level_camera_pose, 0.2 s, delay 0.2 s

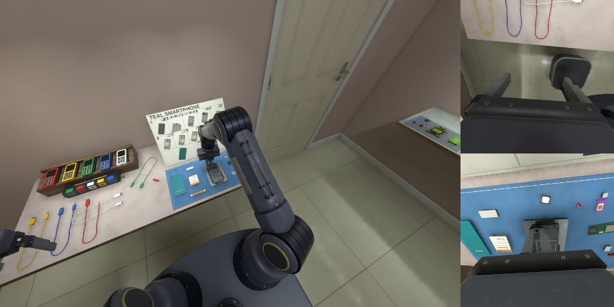R -117 704 506, -4 99 -15, 91 10 40, 9. L -570 511 55, 0 100 0, 92 0 40, 110. Base. Head -24 50. Camera 736, 0 77 64, 100 0 0
R471676377496599485591510540009 L357628264500600500592500540110 B500500500 E500500

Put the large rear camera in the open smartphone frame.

R471677377496599485591510540007
